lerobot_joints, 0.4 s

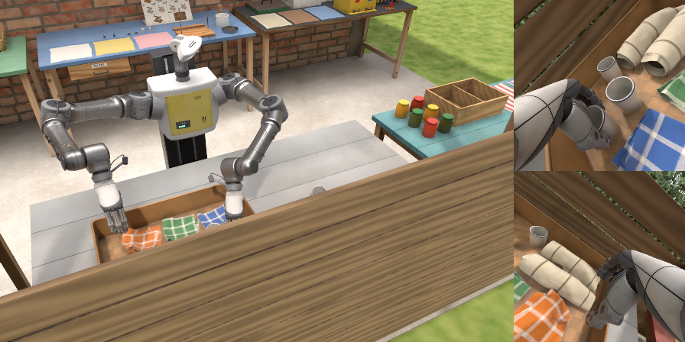R joints 99 84 -96 79 -79 53 -165, 696 -433 208, 0 0 -100, 100 0 0, 75, tips 11 5 134, 25 96 135, 7 97 136, -11 97 132. L joints 97 29 -94 63 -96 47 -138, 754 -51 61, 0 0 -100, -94 34 0, 48, tips 13 -16 134, 26 -77 136, 7 -84 135, -11 -78 131. Torso joints 566. Base. Camera 1764 -417 1188, -71 33 -62, 42 91 0
{"right_j1.pos": 98.7, "right_j2.pos": 84.5, "right_j3.pos": -96.3, "right_j4.pos": 79.1, "right_j5.pos": -78.9, "right_j6.pos": 52.6, "right_j7.pos": -165.2, "right_grip.pos": 73, "right_thumb_x.pos": 11.1, "right_thumb_y.pos": 4.7, "right_thumb_z.pos": 133.6, "right_index_x.pos": 24.6, "right_index_y.pos": 96.3, "right_index_z.pos": 135.3, "right_middle_x.pos": 6.8, "right_middle_y.pos": 96.6, "right_middle_z.pos": 135.5, "right_ring_x.pos": -11.3, "right_ring_y.pos": 97.1, "right_ring_z.pos": 131.7, "left_j1.pos": 97.1, "left_j2.pos": 29.0, "left_j3.pos": -93.9, "left_j4.pos": 63.0, "left_j5.pos": -96.5, "left_j6.pos": 47.1, "left_j7.pos": -138.0, "left_grip.pos": 46, "left_thumb_x.pos": 13.0, "left_thumb_y.pos": -16.5, "left_thumb_z.pos": 133.9, "left_index_x.pos": 25.7, "left_index_y.pos": -76.9, "left_index_z.pos": 135.6, "left_middle_x.pos": 6.6, "left_middle_y.pos": -84.0, "left_middle_z.pos": 135.2, "left_ring_x.pos": -11.5, "left_ring_y.pos": -78.5, "left_ring_z.pos": 131.4, "t1.pos": 566.4, "forward.pos": 0.0, "left.pos": 0.0, "turn_left.pos": 0.0}

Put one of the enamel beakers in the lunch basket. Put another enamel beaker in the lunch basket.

{"right_j1.pos": 98.7, "right_j2.pos": 84.4, "right_j3.pos": -96.3, "right_j4.pos": 79.0, "right_j5.pos": -78.9, "right_j6.pos": 52.6, "right_j7.pos": -165.2, "right_grip.pos": 73, "right_thumb_x.pos": 11.0, "right_thumb_y.pos": 4.0, "right_thumb_z.pos": 133.6, "right_index_x.pos": 24.6, "right_index_y.pos": 96.2, "right_index_z.pos": 135.3, "right_middle_x.pos": 6.7, "right_middle_y.pos": 96.3, "right_middle_z.pos": 135.5, "right_ring_x.pos": -11.3, "right_ring_y.pos": 96.8, "right_ring_z.pos": 131.6, "left_j1.pos": 97.1, "left_j2.pos": 29.0, "left_j3.pos": -93.9, "left_j4.pos": 63.0, "left_j5.pos": -96.4, "left_j6.pos": 47.2, "left_j7.pos": -138.1, "left_grip.pos": 42, "left_thumb_x.pos": 12.5, "left_thumb_y.pos": -17.9, "left_thumb_z.pos": 133.9, "left_index_x.pos": 24.9, "left_index_y.pos": -76.6, "left_index_z.pos": 135.9, "left_middle_x.pos": 6.6, "left_middle_y.pos": -83.8, "left_middle_z.pos": 135.6, "left_ring_x.pos": -11.2, "left_ring_y.pos": -78.4, "left_ring_z.pos": 131.2, "t1.pos": 566.2, "forward.pos": 0.0, "left.pos": -0.1, "turn_left.pos": 0.0}
